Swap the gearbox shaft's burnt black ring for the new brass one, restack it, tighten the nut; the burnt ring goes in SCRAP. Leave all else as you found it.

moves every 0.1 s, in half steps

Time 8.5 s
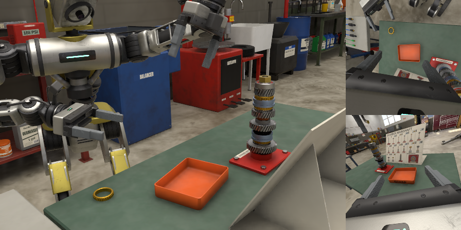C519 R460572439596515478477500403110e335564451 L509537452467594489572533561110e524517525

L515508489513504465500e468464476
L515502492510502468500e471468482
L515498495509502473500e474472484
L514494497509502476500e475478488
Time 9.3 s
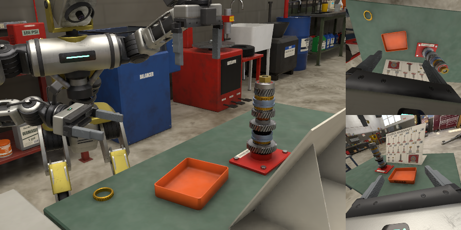C519 R460572439596515478477500403110e335564451 L514536451500600500579500562110e514507518

hold
L500500500
B503500506
B510500519
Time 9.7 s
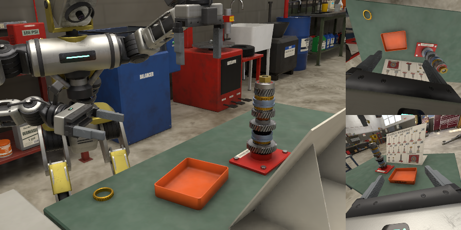C519 R462572439597515479479500402110e336564450 L515536451500600500578500563110e514507518

B518501535
R504502498 L503502500 B525501549
L504500501 B531501559
R503500500 B534502565
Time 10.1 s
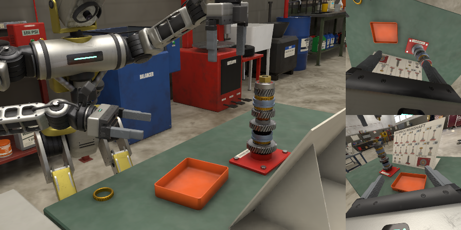C519 R485572438599515495494500400110e355564432 L535536459500600500567500574110e522507525

B535502567
B533502563
B528502555
B522501543
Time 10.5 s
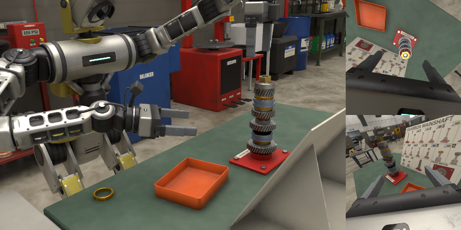C519 R511572442598515513513500401110e386564412 L557536472499600500552501585110e532507534

B514500529
R496498500 L497500499 B506500513
R495498498 L496498497
hold
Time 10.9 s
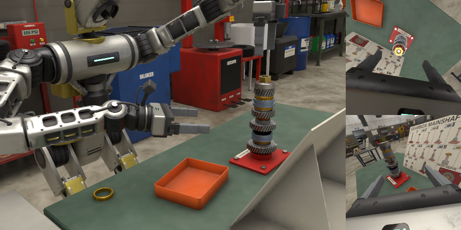C519 R515572444598515516517500401110e395564407 L560536475499600500549500587110e534507537

hold
hold
L499512494500504500482
L499526487500510500460
